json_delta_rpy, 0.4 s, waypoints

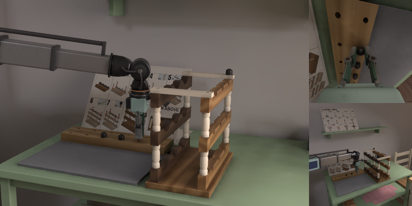R 774 272 871, -1 0 -100, 18 -98 0, 20. Camera 1332 -1122 1336, -33 92 -23, 94 34 1

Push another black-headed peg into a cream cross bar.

{"arm": {"position": {"x": 17.2, "y": -14.5, "z": 166.6}, "rotation": {"roll": -0.3, "pitch": -0.4, "yaw": -1.0}, "grip": 0.00}}
